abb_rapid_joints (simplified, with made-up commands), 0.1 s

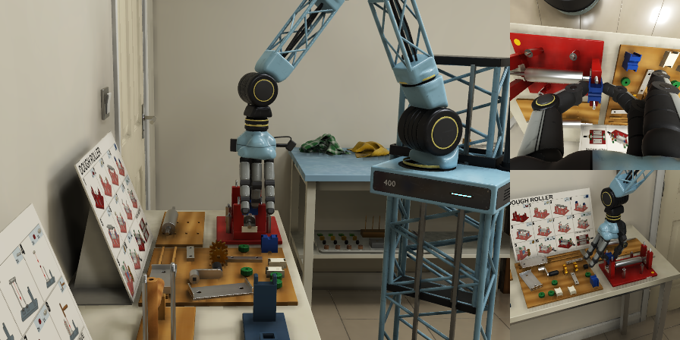R joints 30 20 0 122 2 38 -73, 528 -264 983, 2 0 -100, 74 67 2, 20, tips 0 -22 175, 30 103 173, 0 21 177, -30 103 173. Torso joints 497. Base. Camera 1805 712 1404, -78 -59 -21, -61 79 2
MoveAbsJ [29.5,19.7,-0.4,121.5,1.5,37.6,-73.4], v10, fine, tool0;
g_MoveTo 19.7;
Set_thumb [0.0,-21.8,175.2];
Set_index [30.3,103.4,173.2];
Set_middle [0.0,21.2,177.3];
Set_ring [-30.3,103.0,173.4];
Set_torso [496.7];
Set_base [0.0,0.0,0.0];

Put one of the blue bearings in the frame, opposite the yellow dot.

MoveAbsJ [29.5,20.2,-0.3,121.7,1.5,36.9,-73.4], v30, fine, tool0;
g_MoveTo 5.0;
Set_thumb [0.0,-11.0,171.3];
Set_index [30.3,109.0,169.5];
Set_middle [0.0,4.5,171.4];
Set_ring [-30.3,108.8,169.6];
Set_base [-0.1,0.0,0.0];
